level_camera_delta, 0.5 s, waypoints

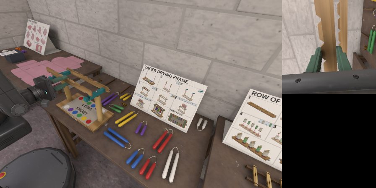R -352 380 566, 54 2 84, -1 100 -2, 28. Base. Camera 649, 5 61 79, 100 -8 0

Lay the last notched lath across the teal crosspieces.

R493534506503500498473 B500500500
